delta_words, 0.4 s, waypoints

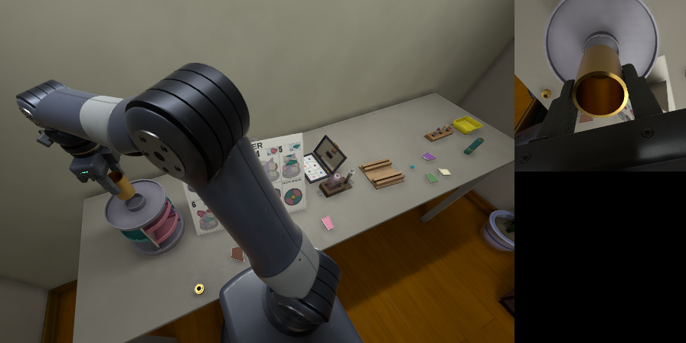R -358 451 326, 0 100 -1, -18 1 98, 45. Base. Camera 760, 0 78 62, 100 0 0

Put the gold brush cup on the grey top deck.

R right 2 down 16 away 1 cw 1 close 8 B500501500
